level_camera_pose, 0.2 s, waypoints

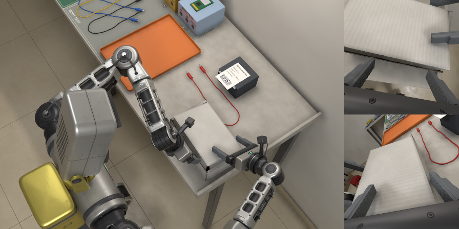R 190 1350 610, -61 41 68, 79 33 51, 104. L 52 1334 588, 39 89 24, 52 0 -85, 100. Base. Camera 1450, 0 88 48, 100 0 0
R547838403439541568579533551104 L513833397539589524552500415100 B500500500

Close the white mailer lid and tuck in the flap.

R547838403439542567579533552104
